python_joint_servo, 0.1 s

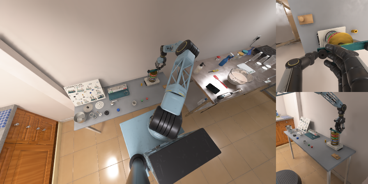R joints 49 74 33 61 -40 54 -87, 776 -480 287, 1 0 -100, 29 96 0, 26, tips 0 -24 175, 30 18 176, 0 26 179, -30 18 176. Torso joints 844. Camera 4 176 1201, 48 -20 -85, -39 -92 0
arm.servo_j([0.864, 1.300, 0.575, 1.063, -0.693, 0.951, -1.524])
arm.gripper.move(0.026)
arm.move_thumb(0.000, -0.024, 0.175)
arm.move_index(0.030, 0.018, 0.176)
arm.move_middle(0.000, 0.026, 0.179)
arm.move_ring(-0.030, 0.018, 0.176)
torso.move(0.844)

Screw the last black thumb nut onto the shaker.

arm.servo_j([0.829, 1.276, 0.494, 1.072, -0.603, 0.921, -1.159])
arm.gripper.move(0.012)
arm.move_thumb(0.000, -0.013, 0.172)
arm.move_middle(0.000, 0.015, 0.175)
